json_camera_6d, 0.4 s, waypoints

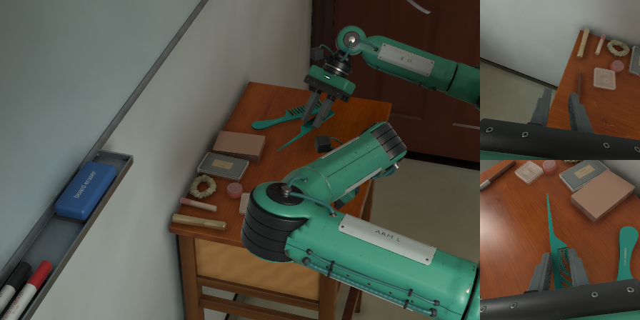R 172 -97 1923, -44 89 9, -73 -42 55, 25. L 124 88 1588, -66 54 51, 9 -62 78, 26. Camera 1191, -2 -78 -62
{"right": {"position": [0.172, -0.097, 1.923], "rotation": [-0.529, -0.174, -0.831, -0.725, -0.416, 0.548], "gripper": 0.025}, "left": {"position": [0.124, 0.088, 1.588], "rotation": [-0.742, -0.562, -0.364, 0.091, -0.623, 0.777], "gripper": 0.026}}

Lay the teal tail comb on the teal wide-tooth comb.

{"right": {"position": [0.151, -0.151, 2.001], "rotation": [-0.662, -0.275, -0.697, -0.501, -0.530, 0.684], "gripper": 0.000}, "left": {"position": [0.124, 0.088, 1.588], "rotation": [-0.742, -0.562, -0.364, 0.091, -0.623, 0.777], "gripper": 0.026}}
